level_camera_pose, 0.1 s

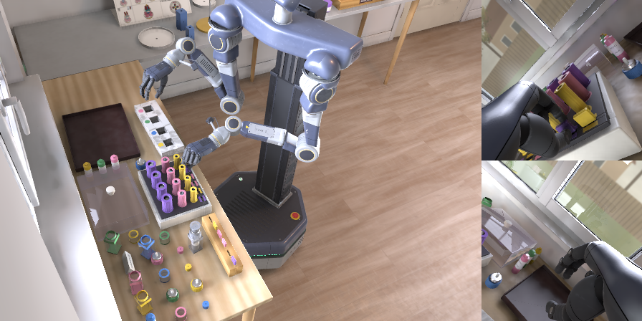R -271 1206 1415, -30 90 -31, -64 -43 -63, 42, tips 15 18 124, 24 75 126, 6 75 125, -10 40 66, -22 39 60. L -119 1365 1197, -39 84 -38, 72 54 44, 1, tips 13 -36 123, 16 -59 125, 7 -45 63, -11 -43 56, -22 -42 51. Base. Camera 1442, 5 74 67, 100 -7 0
R432801604470590469436457437042t500500500i500500500m500500500r500500500l500500500 L470841549461584462572554544001t500500500i500500500m500500500r500500500l500500500 B500500500

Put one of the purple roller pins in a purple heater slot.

L470841549461584462572554544007t501505501i500498500l501501501
